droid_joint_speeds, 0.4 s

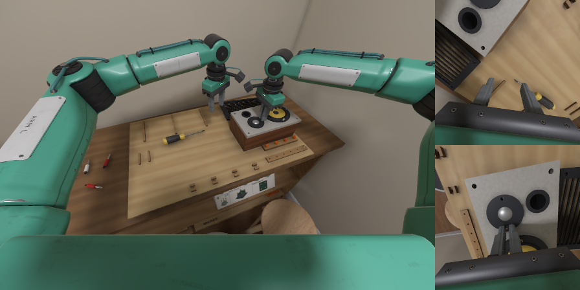R joints 104 39 -103 96 100 -84 -56, 614 -195 138, -1 0 -100, 93 36 -1, 8. L joints 96 13 -89 77 95 -94 -65, 650 2 167, 0 0 -100, -78 63 0, 52. Torso joints 552. Base. Head 0 50. Camera 133 -1 538, 63 0 -77, 0 -100 0

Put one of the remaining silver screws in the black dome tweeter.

[-0.02, 0.00, -0.01, 0.00, -0.02, 0.02, 0.00, 1.00, 0.00, 0.00, 0.00, 0.00, 0.00, 0.00, 0.00, 0.53, 0.000, 0.000, 0.000, 0.000, 0.00, 0.00]
